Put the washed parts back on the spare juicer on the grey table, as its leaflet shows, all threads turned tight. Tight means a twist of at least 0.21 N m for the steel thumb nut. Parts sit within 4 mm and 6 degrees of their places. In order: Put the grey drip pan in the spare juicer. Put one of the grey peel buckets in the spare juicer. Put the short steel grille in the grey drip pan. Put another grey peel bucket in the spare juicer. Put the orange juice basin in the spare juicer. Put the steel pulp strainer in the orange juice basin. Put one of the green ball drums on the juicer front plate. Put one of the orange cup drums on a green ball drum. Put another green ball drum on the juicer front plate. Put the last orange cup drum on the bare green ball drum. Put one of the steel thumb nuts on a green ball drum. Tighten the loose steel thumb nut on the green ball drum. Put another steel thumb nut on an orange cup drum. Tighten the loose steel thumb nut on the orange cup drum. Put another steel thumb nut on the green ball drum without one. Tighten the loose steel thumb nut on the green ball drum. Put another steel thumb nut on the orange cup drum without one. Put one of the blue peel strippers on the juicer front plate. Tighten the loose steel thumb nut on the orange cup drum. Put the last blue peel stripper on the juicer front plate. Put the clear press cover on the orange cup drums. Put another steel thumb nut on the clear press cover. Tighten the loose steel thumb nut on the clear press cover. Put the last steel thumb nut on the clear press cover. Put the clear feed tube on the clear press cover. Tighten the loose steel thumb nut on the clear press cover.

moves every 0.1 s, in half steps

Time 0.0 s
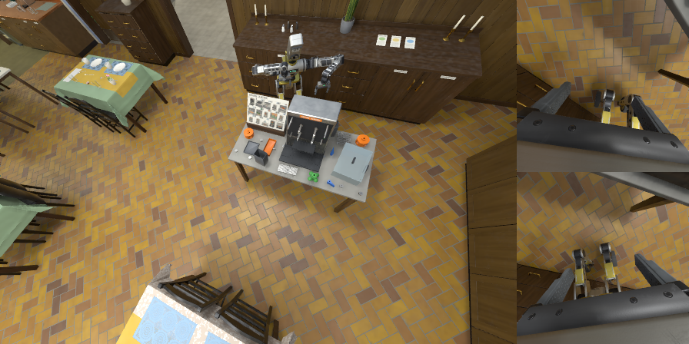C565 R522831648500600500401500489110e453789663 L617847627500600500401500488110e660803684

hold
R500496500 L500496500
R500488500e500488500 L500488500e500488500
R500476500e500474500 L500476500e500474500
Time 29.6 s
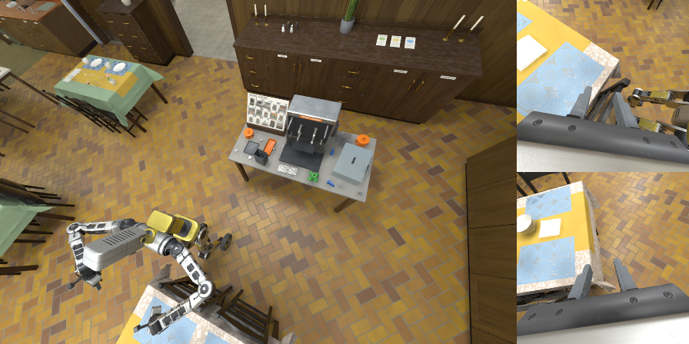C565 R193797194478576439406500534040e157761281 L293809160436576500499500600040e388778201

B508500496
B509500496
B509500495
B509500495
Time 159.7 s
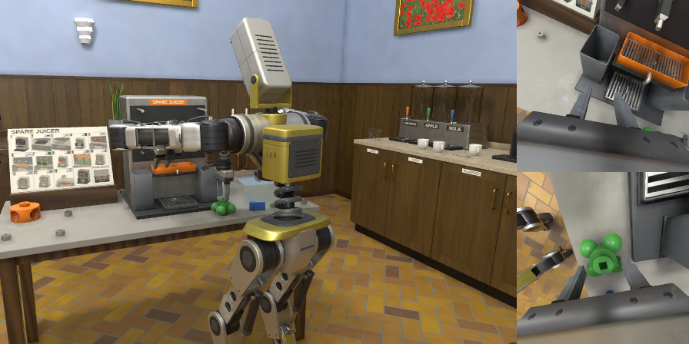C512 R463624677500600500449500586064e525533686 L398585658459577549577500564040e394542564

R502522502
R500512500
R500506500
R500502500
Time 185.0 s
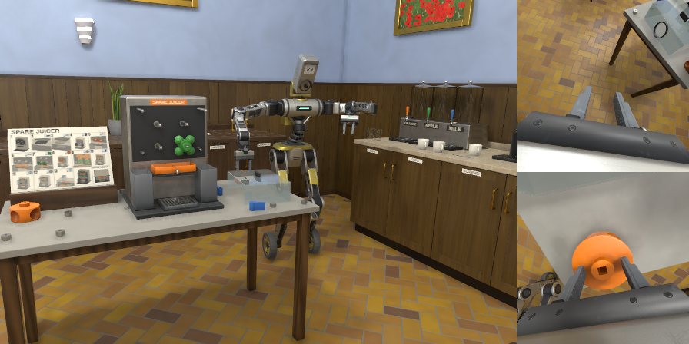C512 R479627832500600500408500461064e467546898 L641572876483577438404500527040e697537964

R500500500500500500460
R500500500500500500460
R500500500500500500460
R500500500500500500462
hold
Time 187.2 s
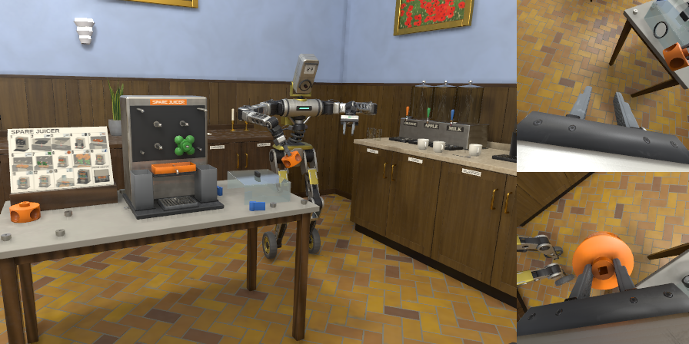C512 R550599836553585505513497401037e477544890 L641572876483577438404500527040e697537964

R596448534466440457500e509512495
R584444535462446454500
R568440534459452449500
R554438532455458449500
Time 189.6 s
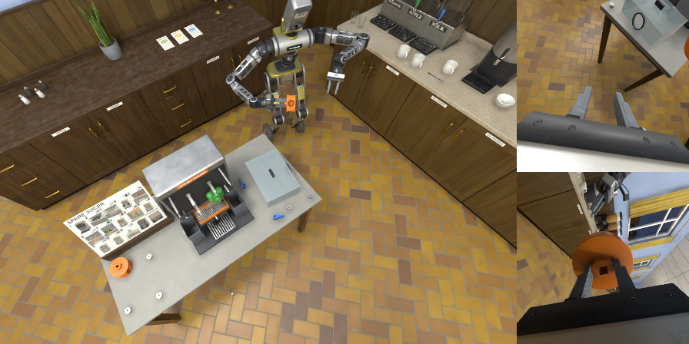C560 R524817563600500492500400500037e432822629 L604823585480577439405500531040e664787670

R498498501 B460502428
B458503426
B458503425
B458503426
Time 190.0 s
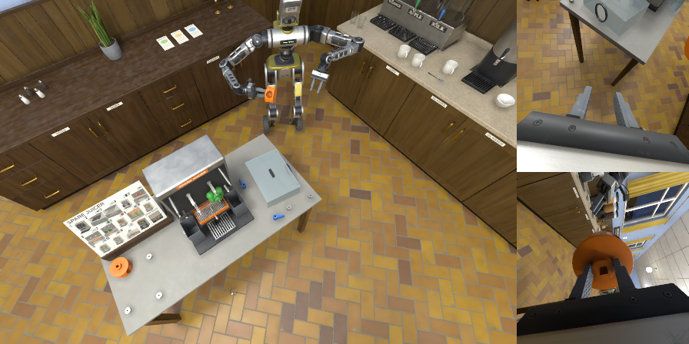C560 R492817588595500469500400500037e417822673 L574823590467577445414500552040e653787660

B460503429
L500500500 B463503434
B467502441
B472501450
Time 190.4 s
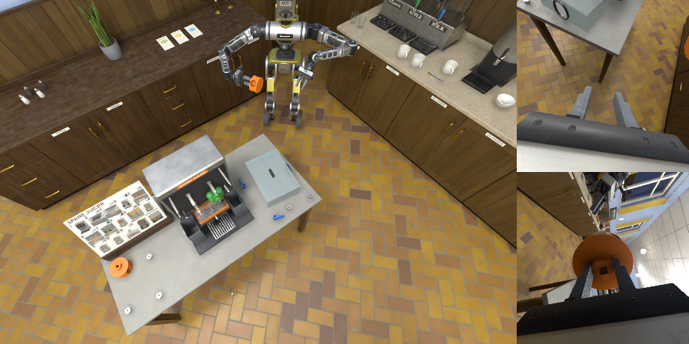C560 R469817616587500451500400500037e413822714 L550823601456577453427500568040e641787653

B478501460
R503500497 L502500499 B485501472
B492500484
R503500497 L504502499 B498500494
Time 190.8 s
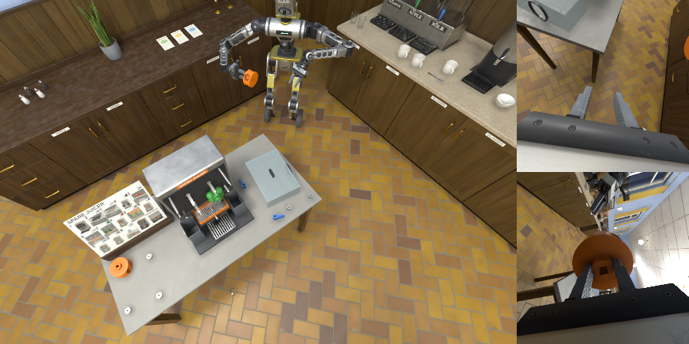C560 R461817629582500443500400500037e414822732 L540822608452577457433500575040e635787651

B504500496
R502498499 B511500492
L499500498 B517499487
B523499482
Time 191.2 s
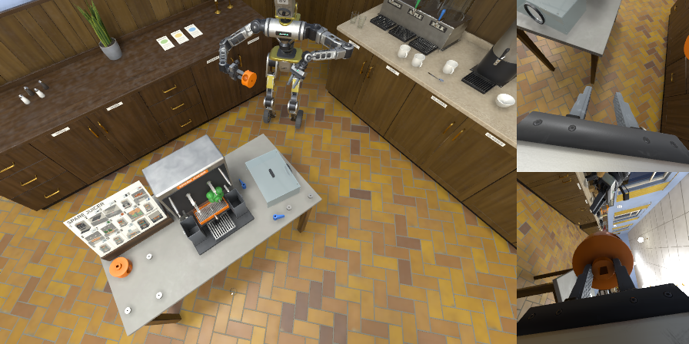C560 R457817627581500441500400500037e413823731 L536823603451577458435500576040e633787645

B529499477
R498498499 B534499472
R498500499 B539499468
B545499464
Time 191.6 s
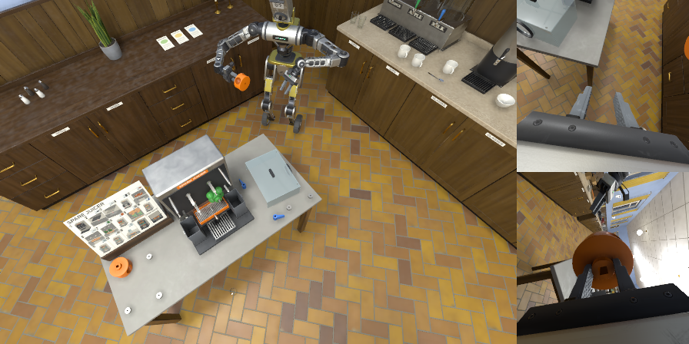C560 R444817619575500434500400500037e409823727 L521823590448577462442500581040e621787623

L498500499 B550499461
B554498458
B557497454
B561497451
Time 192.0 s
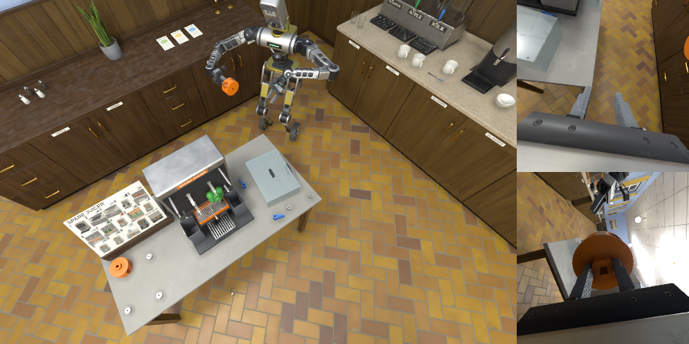C560 R423817610566500425500400500037e402823722 L496823570443577469453500588040e598787591

B564497449
B567497447
B569496445
R498498501 B571496444
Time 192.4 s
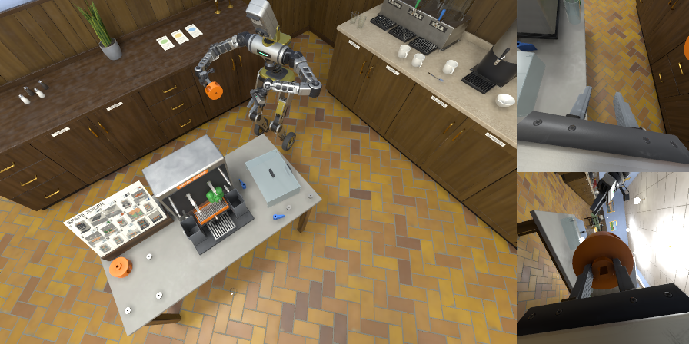C560 R395817602553500415500400500037e392822716 L460823551439577479468500595040e565787554

B572496443
B572496442
L499500502 B571496442
B571497443
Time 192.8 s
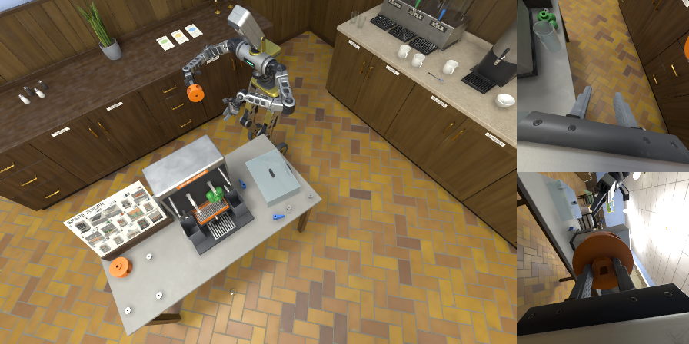C560 R363817599537500407500400500037e381822711 L418823538437577490485500599040e522787522

B570497444
B569497446
B567496447
B564497449
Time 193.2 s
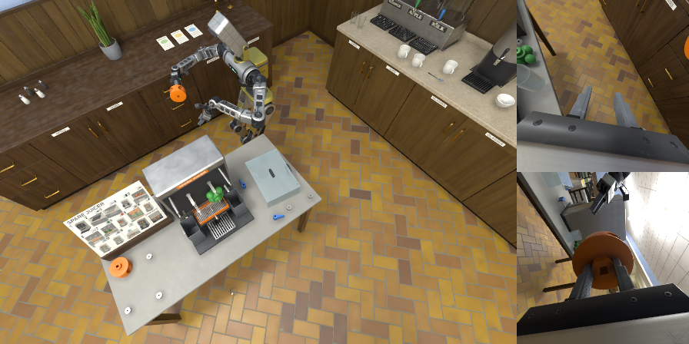C560 R333817601521500402500400500037e369822709 L377823531436577501502500600040e476787499

B560497452
B557498455
R502498501 B553498458
B549498461
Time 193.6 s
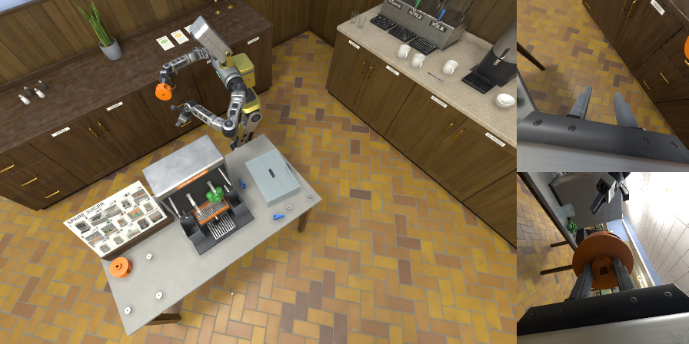C560 R308817607507500400500400500037e359822709 L342823532437577510516500599040e436787485

B544498465
B539499469
R502498499 L502500499 B533500473
B528500477
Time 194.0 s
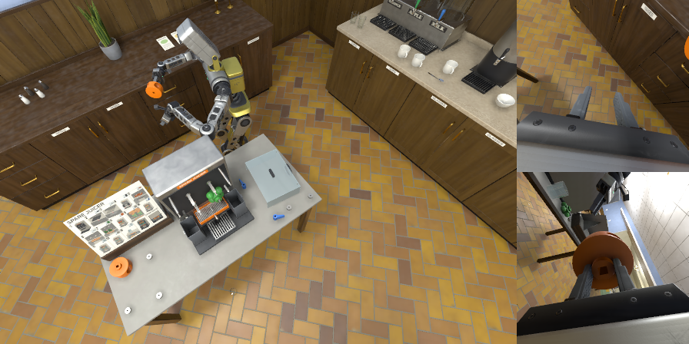C560 R292817613497500400500400500037e353822709 L318823535438577516526500597040e407787479

B522499482
R501498498 B516499488
L502498501 B510500493
L502498499
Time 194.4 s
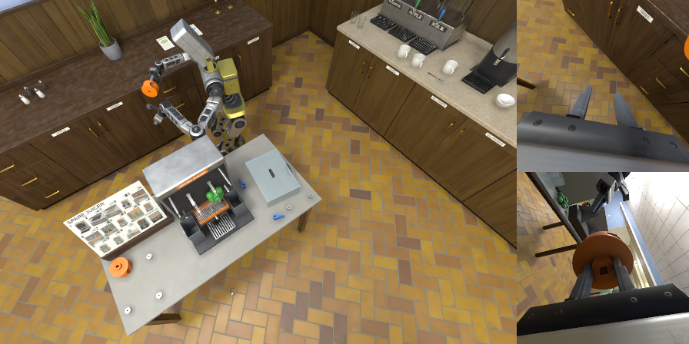C560 R285817616493500400500400500037e350823709 L308823537439577519530500595040e394787478

hold
hold
hold
hold
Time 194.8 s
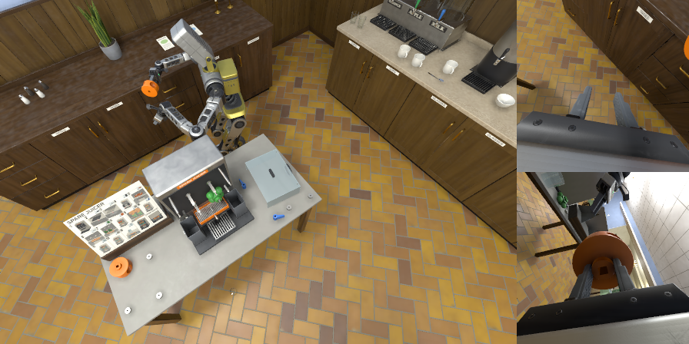C560 R285817616493500400500400500037e350823709 L308823537439577519530500595040e395787478

L506508479502494494524
L510518455506488487500
L515530425508480477500
L520540400510472470500
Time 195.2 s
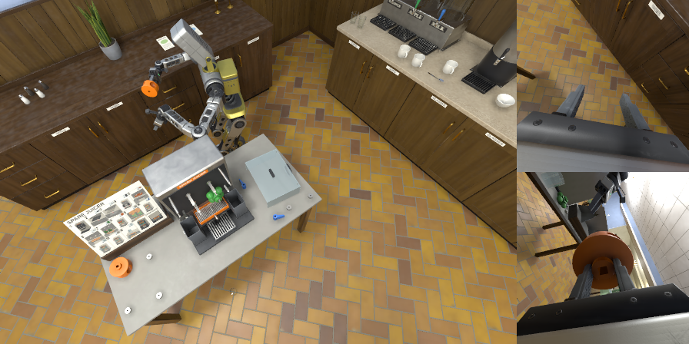C560 R285817616493500400500400500037e350823709 L310826527445582516521494598064e399788476

L525546389512466466500
L525546387510464465500
L526544385507464467500
L526544385505464466500e502496499
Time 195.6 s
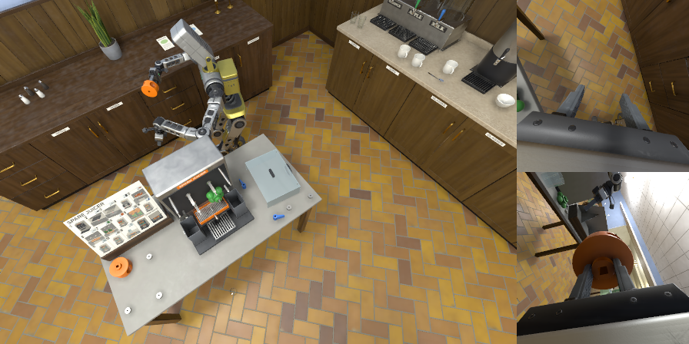C560 R285817616493500400500400500037e350823709 L315836502464592511492485598064e404789475

L526544385501462467500
L526542385498462468500
L531542388500466471500
L539540390498470477500
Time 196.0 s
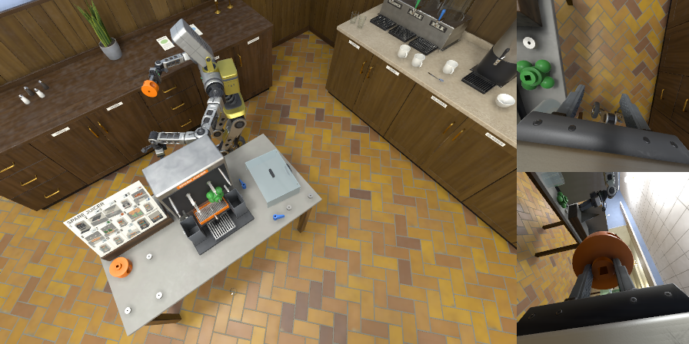C560 R285817616493500400500400500037e350822709 L321846477485599506462489592064e402790475

L550534395497476482500
L561532399495482486500
L569530401496486491500
L570530403496490493500e524498494
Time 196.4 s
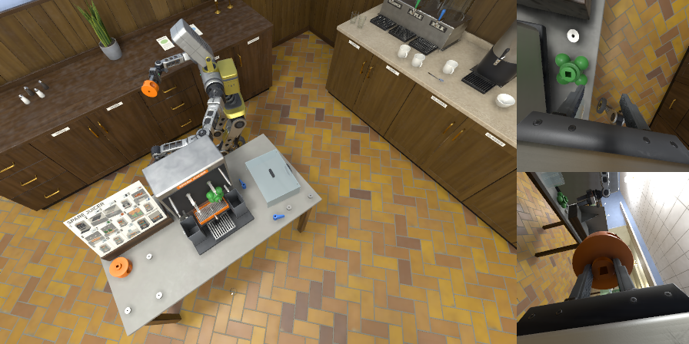C560 R285817616493500400500400500037e350823709 L334853454495600502447496585064e405792475

L562532411496490493500
L552538425498490493500
L536552452
L519560476499498498500
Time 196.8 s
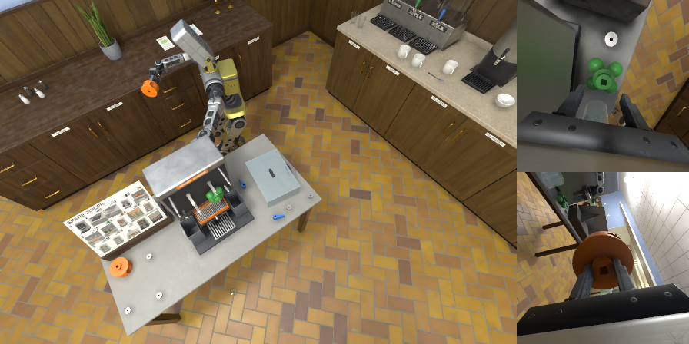C560 R285817616493500400500400500037e350823709 L346862438500600501442499582064e406793475

L505550491
L499536498
L500518500
hold
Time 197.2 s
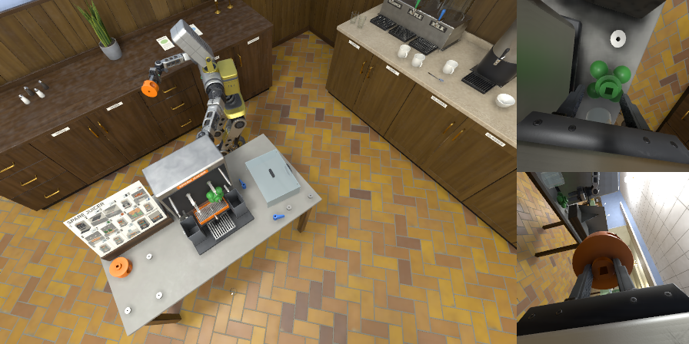C560 R285817616493500400500400500037e350823709 L347871437500600500442500581064e404797476

hold
hold
hold
L497502503
L496506507500498500500
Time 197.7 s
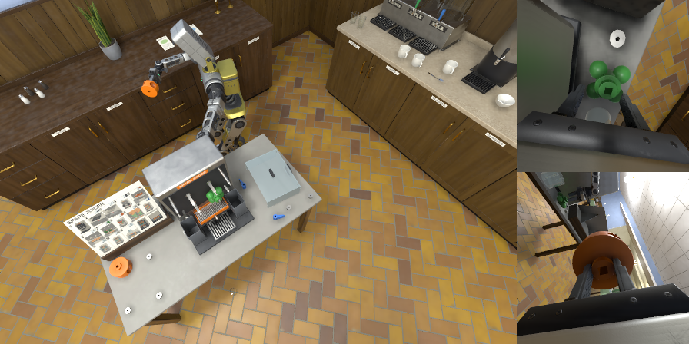C560 R285817616493500400500400500037e350823709 L346871437500600500442500581064e404797475

L493512510
L493518510500496500500
L493524509
L497526503
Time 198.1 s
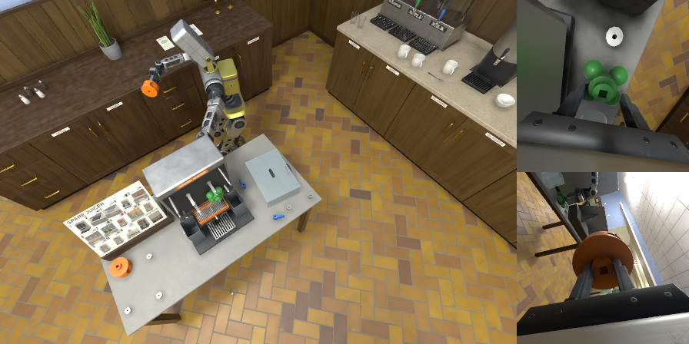C560 R285817616493500400500400500037e350823709 L345875439500600500440500580064e403798476

L500520500
L500512500
L500506500
hold
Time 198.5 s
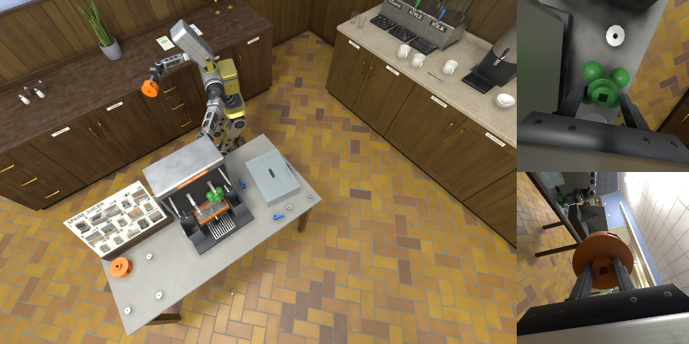C560 R285817616493500400500400500037e350823709 L345878439500600500440500580064e402800476

hold
L500500500500500500460
L500500500500500500460
L500500500500500500460
L500500500500500500490
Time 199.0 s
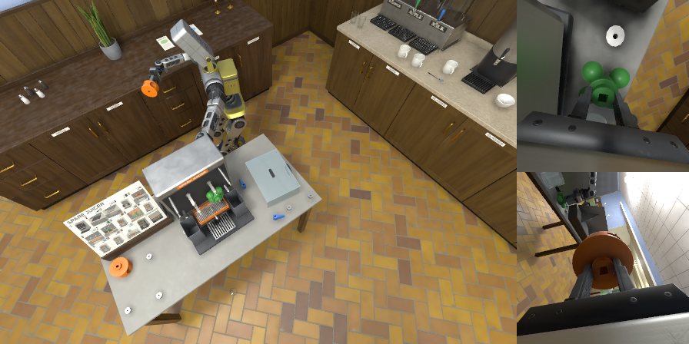C560 R285817616493500400500400500037e350823709 L345878439500600500440500580037e402800476

L502500501500500500490
L502500501500500500490
L500500500
hold
L500500500
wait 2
L500490500
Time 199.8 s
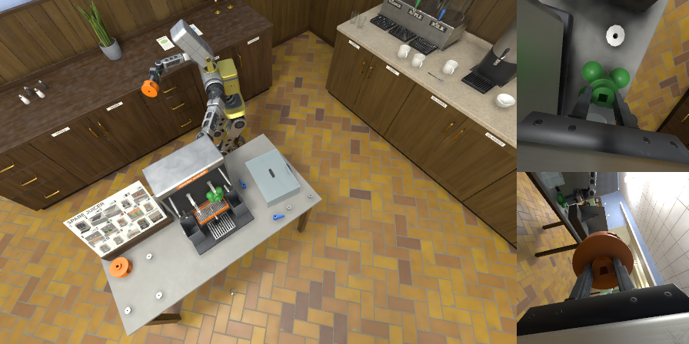C560 R285817616493500400500400500037e350823709 L345878439500600500440500580037e402800476

L500476500
L498450501
L494432507499504502500
L480442528501518504500
